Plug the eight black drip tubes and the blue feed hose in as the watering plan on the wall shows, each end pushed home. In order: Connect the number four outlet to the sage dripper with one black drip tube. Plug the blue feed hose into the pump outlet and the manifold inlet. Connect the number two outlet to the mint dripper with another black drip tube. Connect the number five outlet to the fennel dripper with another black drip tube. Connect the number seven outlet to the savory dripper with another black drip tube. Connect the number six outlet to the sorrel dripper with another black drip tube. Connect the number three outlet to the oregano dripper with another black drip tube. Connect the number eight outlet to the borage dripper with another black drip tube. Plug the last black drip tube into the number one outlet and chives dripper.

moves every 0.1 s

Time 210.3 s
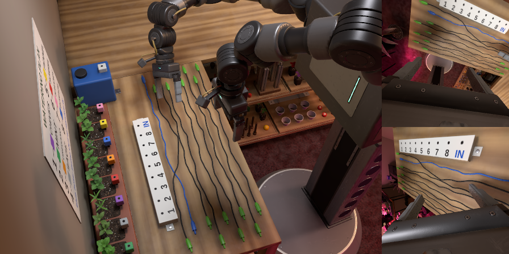C553 R476774487509580441439552561110e513714570 L521719417500600500461500592110e574618388

R494491426503477511500e457488442
R496490432506477512500e459480438
R497496442510476514500e464475436
R498506459515476514500e470471436
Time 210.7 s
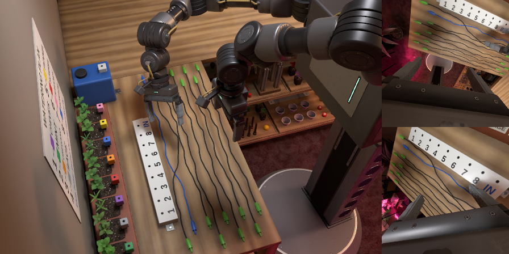C553 R475772457513588454412532536110e497707544 L521719417500600500461500592110e574618388

R496513476518478513500e477469440
R492513490520480513500e484469445
R486509499521481514500e489467448
R481504505521482514500e492466451
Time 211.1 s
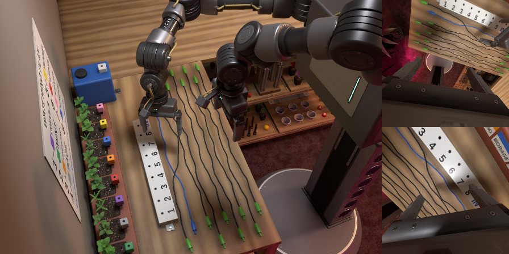C553 R471777453504598483401506514110e491694521 L521719417500600500461500592110e574618388

R482499511521483513500e498467455
R486497516522482510500e500471459
R492497522522483507500e503474461
R497498526522484504500e504480467
